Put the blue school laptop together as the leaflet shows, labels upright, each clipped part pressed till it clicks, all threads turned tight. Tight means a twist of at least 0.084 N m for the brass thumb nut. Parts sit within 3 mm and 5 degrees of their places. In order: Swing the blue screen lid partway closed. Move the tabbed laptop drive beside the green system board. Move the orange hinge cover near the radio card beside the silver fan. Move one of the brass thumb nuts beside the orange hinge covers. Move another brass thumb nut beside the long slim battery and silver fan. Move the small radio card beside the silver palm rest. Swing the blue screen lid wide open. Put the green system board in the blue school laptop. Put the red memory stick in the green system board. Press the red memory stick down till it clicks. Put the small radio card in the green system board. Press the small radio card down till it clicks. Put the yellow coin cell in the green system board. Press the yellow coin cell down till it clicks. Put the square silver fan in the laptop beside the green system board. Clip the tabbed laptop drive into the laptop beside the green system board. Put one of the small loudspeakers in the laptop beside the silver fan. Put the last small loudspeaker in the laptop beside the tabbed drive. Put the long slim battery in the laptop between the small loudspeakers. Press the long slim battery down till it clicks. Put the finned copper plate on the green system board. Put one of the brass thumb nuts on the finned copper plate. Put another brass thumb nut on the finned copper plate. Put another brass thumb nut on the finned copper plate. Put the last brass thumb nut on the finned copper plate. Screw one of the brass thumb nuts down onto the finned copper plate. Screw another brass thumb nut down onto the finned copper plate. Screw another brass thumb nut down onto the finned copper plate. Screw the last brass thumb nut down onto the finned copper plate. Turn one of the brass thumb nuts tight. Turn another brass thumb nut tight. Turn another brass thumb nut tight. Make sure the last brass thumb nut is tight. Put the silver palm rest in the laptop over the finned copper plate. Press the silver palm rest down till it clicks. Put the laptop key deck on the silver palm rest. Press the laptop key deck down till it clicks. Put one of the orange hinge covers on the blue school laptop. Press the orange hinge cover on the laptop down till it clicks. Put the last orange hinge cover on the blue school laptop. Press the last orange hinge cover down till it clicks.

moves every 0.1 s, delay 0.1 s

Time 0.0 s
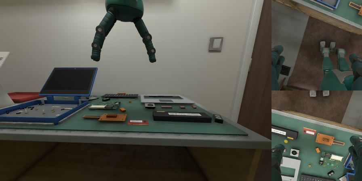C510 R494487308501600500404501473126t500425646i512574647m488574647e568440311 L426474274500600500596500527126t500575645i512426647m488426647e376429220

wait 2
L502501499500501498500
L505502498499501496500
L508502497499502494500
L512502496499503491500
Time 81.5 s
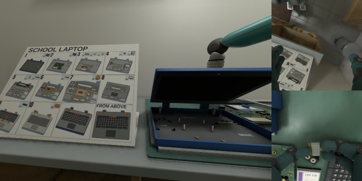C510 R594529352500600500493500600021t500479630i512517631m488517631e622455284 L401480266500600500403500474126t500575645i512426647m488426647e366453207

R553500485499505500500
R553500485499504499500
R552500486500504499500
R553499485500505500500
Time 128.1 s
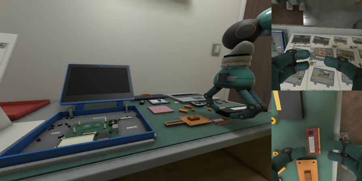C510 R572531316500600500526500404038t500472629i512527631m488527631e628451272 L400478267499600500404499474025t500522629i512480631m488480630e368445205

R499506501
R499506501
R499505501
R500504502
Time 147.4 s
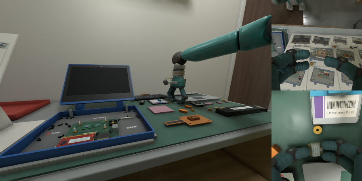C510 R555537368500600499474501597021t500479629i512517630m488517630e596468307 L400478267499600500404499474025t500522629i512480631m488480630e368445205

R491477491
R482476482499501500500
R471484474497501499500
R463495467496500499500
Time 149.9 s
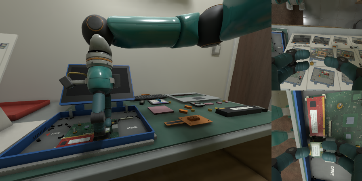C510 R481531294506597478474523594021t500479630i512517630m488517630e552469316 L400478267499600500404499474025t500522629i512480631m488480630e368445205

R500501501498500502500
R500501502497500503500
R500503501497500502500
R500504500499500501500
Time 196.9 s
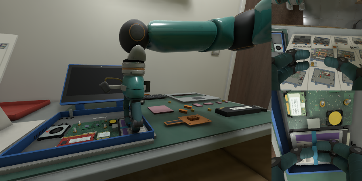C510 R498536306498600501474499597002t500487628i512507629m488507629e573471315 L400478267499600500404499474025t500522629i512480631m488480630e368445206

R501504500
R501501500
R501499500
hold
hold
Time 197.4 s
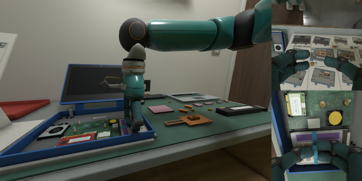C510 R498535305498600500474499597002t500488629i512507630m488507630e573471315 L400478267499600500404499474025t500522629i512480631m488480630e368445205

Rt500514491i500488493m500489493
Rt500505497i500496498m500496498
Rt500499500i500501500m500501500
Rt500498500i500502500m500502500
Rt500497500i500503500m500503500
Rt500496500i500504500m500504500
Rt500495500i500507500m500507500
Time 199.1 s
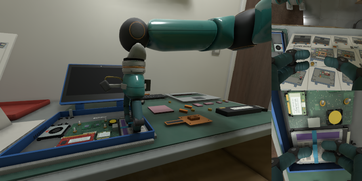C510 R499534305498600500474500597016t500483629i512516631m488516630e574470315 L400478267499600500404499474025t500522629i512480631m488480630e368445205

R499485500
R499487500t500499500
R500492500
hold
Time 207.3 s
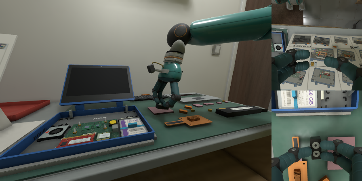C510 R524526321480598494456497590014t500483630i512514631m488514631e607466301 L400478267500600500404499474025t500522629i512480631m488480630e368445205

R491500486508462506500
R486500489508462506500
R481500492508463506500e491504507
R476500496509463506500
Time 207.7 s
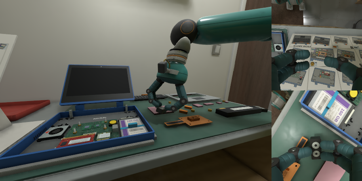C510 R519526315474596492416482551014t500483630i512514631m488514631e606468302 L400478267499600500404499474025t500522629i512480631m488480630e368445205

R471500498510462507500
R464501499510463507500
R457501500510466506500
R451500500508476504500
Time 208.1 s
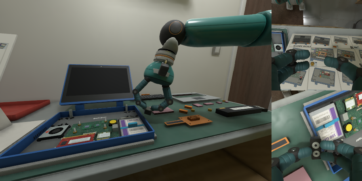C510 R505526314470595490405469495014t500483630i512514631m488514631e594473308 L400478267499600500404499474025t500522629i512480631m488480630e368445205

R448500499505487503500e453506518
R446500499502494502500e451503515
R446500499
R446500499
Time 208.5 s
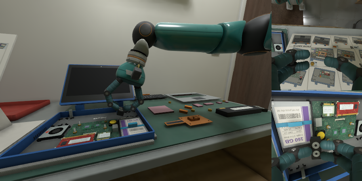C510 R485526314468594490409466475014t500483630i512514631m488514631e578475314 L400478267499600500404499474025t500522629i512480631m488480630e368445205

R446500500
R447500500
R448500499501500500500
R450500499e449496494
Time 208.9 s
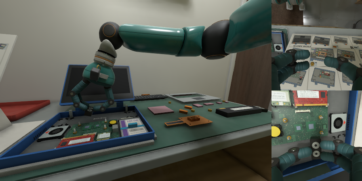C510 R458527313468594489409466475014t500483630i512514631m488514631e548477315 L400479267499600500404499474025t500522629i512480631m488480630e368445205

R454501500e454495492
R468505500
R483509500
R494505500
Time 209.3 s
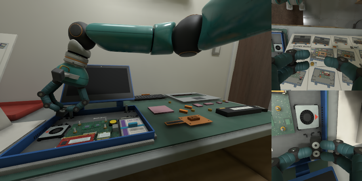C510 R441528313469594490409467475014t500483630i512514631m488514631e534476312 L400478267499600500404499474025t500522629i512480631m488480630e369445205

R498502500
hold
hold
R501500500
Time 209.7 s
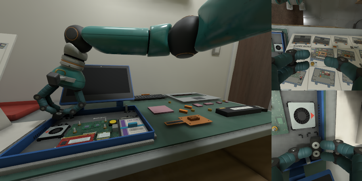C510 R440529313468594490409467475014t500483630i512514631m488514631e533477312 L400478267499600500404499474025t500522629i512480631m488480630e368445205

R501502500500500501500
R501503500500500502500
R501504500
R500504500500500500500
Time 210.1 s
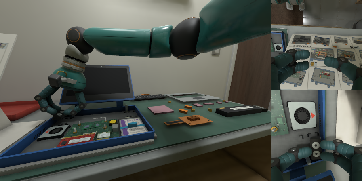C510 R440530313466594490410465475014t500483630i512514631m488514631e534478312 L400478267499600500404499474025t500522629i512480631m488480630e368445205

R499504499500500499500
R499504499500500498500
R500504500
R500504501500500499500
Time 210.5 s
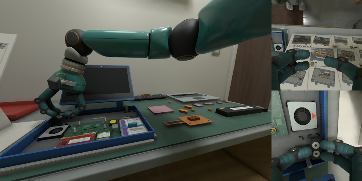C510 R440532312468594490409467475014t500483630i512514631m488514631e533478312 L400478267499600500404499474025t500522629i512480631m488480630e368445205

R500505500500500499500
R500504500
R500502500500500499500
hold
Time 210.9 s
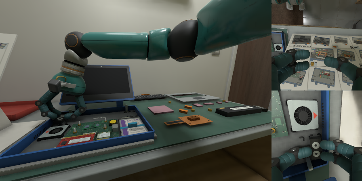C510 R440533313469595490409468475014t500483630i512514631m488514631e532479311 L400478267499600500404499474025t500522629i512480631m488480630e368445205

hold
Rt500504498i500497498m500497498
Rt500499500i500499500m500499500
Rt500498500i500502500m500502500
Rt500497500i500503500m500503500
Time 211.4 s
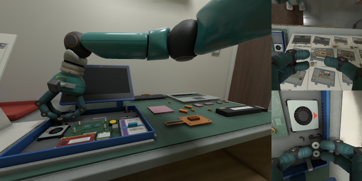C510 R440533313470595490409468475014t500483630i512514631m488514631e532479311 L400478267499600500404499474025t500522629i512480631m488480630e368445205

Rt500495500i500507500m500507500
Rt500497500m500505500
hold
Ri500501499
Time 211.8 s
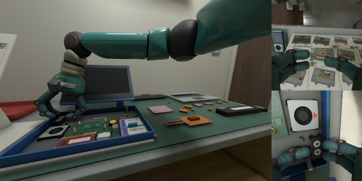C510 R440533313470595490409468475024t500478630i512520631m488519631e532479311 L400478267499600500404499474025t500522629i512480631m488480630e368445205

hold
hold
Rt500501500
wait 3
R500497500
R500491500
R500486500
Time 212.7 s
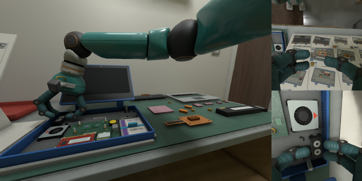C510 R440532313470595490409468475024t500479630i512520630m488520631e532478311 L400478267499600500404499474025t500522629i512480631m488480630e368445205

R500485500
R500488500
hold
R500499500
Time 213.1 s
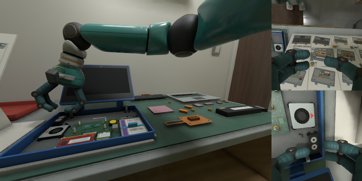C510 R440527313470595490409468475024t500479630i512520630m488520631e532476312 L400478267499600500404499474025t500522629i512480631m488480630e368445205

hold
hold
R501497493
R503493485
R505490480
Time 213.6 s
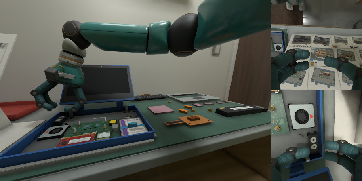C510 R440526310470595490409468475024t500479630i512520630m488520631e533475312 L400478267499600500404499474025t500522629i512480631m488480630e368445205

R506489476
R507488473e506491502
R507487473e505490502
R506487474e503491501
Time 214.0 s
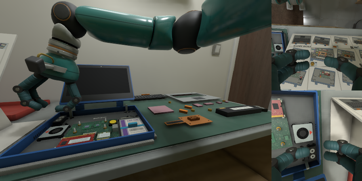C510 R444521300469595491409468475024t500479630i512520630m488520631e536472313 L400478267499600500404499474025t500522629i512480631m488480630e368445205

R506489474
R505490479
R504493485
R502496492
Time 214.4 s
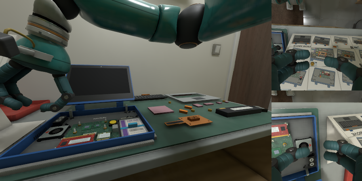C510 R446517290470595491409468475024t500479630i512520630m488520631e536469313 L400478267499600500404499474025t500522629i512480631m488480630e368445205

hold
R500500500
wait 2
Rt500494506i500506506m500506506
Rt500479514i500523515m500523514
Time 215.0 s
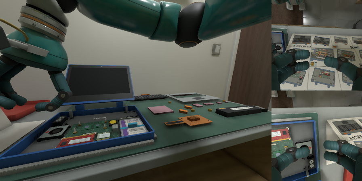C510 R447516288470595490409468475026t500478631i512521632m488521632e536469313 L400478267499600500404499474025t500522629i512480631m488480630e368445205

Rt500459517i500542517m500542516
Rt500455510i500546509m500546509
Rt500470502
Rt500484497i500515498m500515498
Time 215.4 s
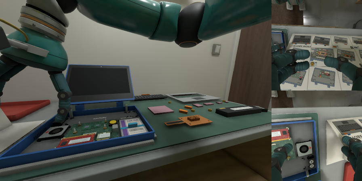C510 R447516288470595490408468475113t500435648i512565648m488564649e536469313 L400478267499600500404499474025t500522629i512480631m488480630e368445205

Rm500508498
Rm500505498
Rm500505498
Ri500499500m500502498
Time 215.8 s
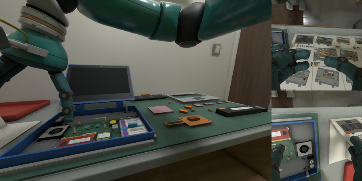C510 R447516288470595490409468475126t500425645i512574647m488574647e536469313 L400478267499600500404499474025t500522629i512480631m488480630e368445205

R502495500500501500500t500510500i500491500m500492500
R505489501499503500500t500513500i500488500m500488500
R517490505497509499500t500511500i500489499m500488500
R532497509495517497500t500508500i500490500m500489500
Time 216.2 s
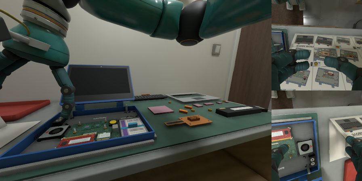C510 R450513289470595491407468482108t500437646i512562647m488563647e540468314 L400478267500600500404499474025t500522629i512480631m488480630e369445205

R543501512494522496500t500506500i500489500m500489500
R548502513493524495500t500506500i500488500m500488500e545498505
R551503514492526495500t500506500i500489500m500489500e548497502
R551504514493527495500t500506500i500489500m500488500e549496499
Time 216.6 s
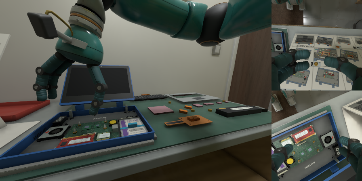C510 R468513294472596492405474514090t500444646i512550647m488551647e553468316 L400478267500600500404500474025t500522629i512480631m488480630e368445205

R551504514493527495500t500507500i500489500m500488500
R552503514493527495500t500508500i500489500m500488500
R552503515493527495500t500509500i500488500m500488500
R552503514494527495500t500509500i500488500m500488500
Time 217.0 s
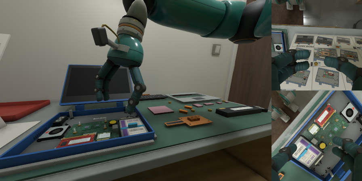C510 R491515301476597493418483554068t500452646i512538647m488537647e576467314 L400479267500600500404500474025t500522629i512480631m488480630e368445205

R552503514494527495500t500509500i500488500m500488500
R551503515494527496500t500511500i500494500m500493500
R552504515495527496500t500512500i500494500m500494500
R552504514495527495500t500512500i500496500m500496500e542487472
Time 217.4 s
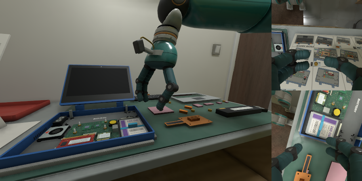C510 R516517308479598494451495587042t500466646i512526647m488525647e602464303 L400478267500600500404500474025t500522629i512480631m488480630e368445205

R552503514495527495500t500502499i500498499m500498499e538485470
R552502515496528496500t500509497i500491498m500491498
R552503515496528496500t500505500i500499500m500499500
R552504514496527496500t500509498i500495499m500495499
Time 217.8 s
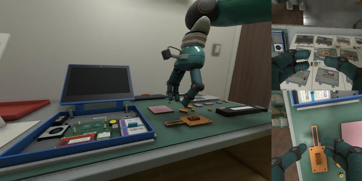C510 R539518315483598495491503600027t500475644i512519646m488519646e618457290 L400478267500600500404499474025t500522629i512480631m488480630e368445205

R552503514496527496500t500515496i500490497m500490497
R552503515497528496500t500501500i500499500m500501500
R552503514497528496500t500496502i500505501m500506501
R553503514497528496500i500508502m500508502
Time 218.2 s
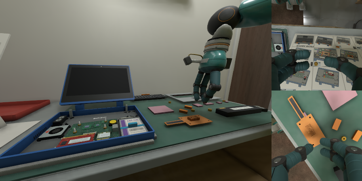C510 R562519322487599496533508594020t500481644i512517645m488518645e626452276 L400478267500600500404499474025t500522629i512480631m488480630e368445205

R553504514497528496500
R552504514498528496500
R552503514498527496500
R552503514498527496500
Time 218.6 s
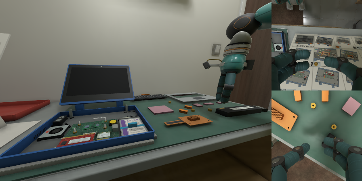C510 R584521328490599497570509571027t500478645i512522646m488521646e630449268 L400478267500600500404499474025t500522629i512480631m488480630e368445205

R552503513499528497500
R552503513500528497500
R552503514499528496500
R552504514499528496500
